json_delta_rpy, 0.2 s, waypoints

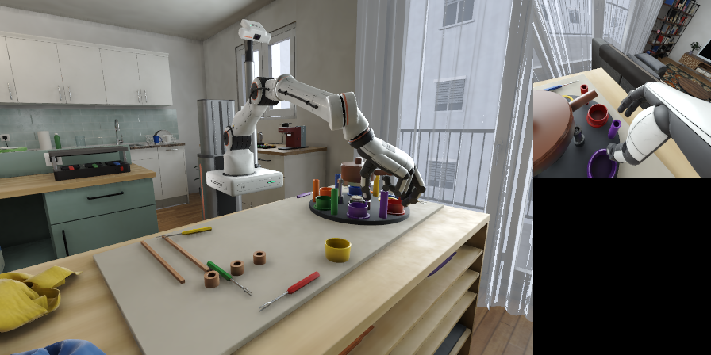R 806 75 96, -22 24 -95, 81 58 -4, 78, tips 21 17 176, 34 116 178, 9 116 178, -14 58 89, -31 56 80. Base. Camera 1232 -634 315, -81 55 -20, 57 82 -3

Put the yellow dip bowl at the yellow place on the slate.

{"arm": {"position": {"x": 24.8, "y": -113.2, "z": 3.7}, "rotation": {"roll": -5.3, "pitch": 1.8, "yaw": -21.9}, "thumb": {"thumb_x": 0.1, "thumb_y": -0.5, "thumb_z": 0.0}, "index": {"index_x": -0.1, "index_y": 0.1, "index_z": 0.0}, "middle": {"middle_x": 0.0, "middle_y": 0.1, "middle_z": 0.0}, "ring": {"ring_x": 0.0, "ring_y": 0.0, "ring_z": 4.1}, "little": {"little_x": 0.4, "little_y": -0.1, "little_z": 4.4}}, "base": {"forward": 0.0, "left": -0.4, "turn_left": 0.0}}
